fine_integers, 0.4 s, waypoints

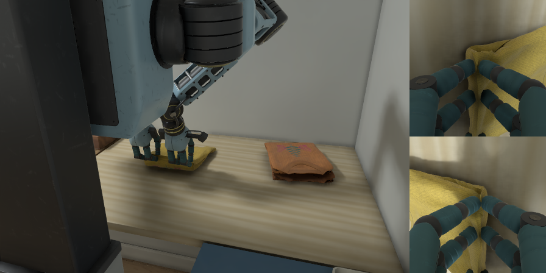R 368 -64 54, 42 -1 -91, -91 2 -42, 0, tips 19 -5 131, 19 11 133, -19 10 132, -19 -7 131. L 371 50 54, 42 -1 -91, 91 -2 42, 0, tips 19 7 131, 19 -9 132, -19 -9 131, -19 10 132. Base. Camera -401 -365 465, 89 27 -38, 28 -96 -2
36826,-6417,5374,-19657,20010,-4423,0,1856,-458,13141,1857,1088,13250,-1857,961,13186,-1857,-695,13139,37116,5008,5397,19977,19607,4275,28,1880,722,13076,1857,-926,13237,-1857,-880,13123,-1857,950,13228,0,0,0

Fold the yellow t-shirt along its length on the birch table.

36056,-6420,4037,-19505,19887,-4605,0,1845,2579,10893,1857,-3554,9460,-1857,-3370,9602,-1857,3465,9562,36341,4961,4066,19880,19454,4481,0,1819,-2283,11055,1857,3545,9457,-1857,3304,9695,-1857,-3467,9542,-16,2,5
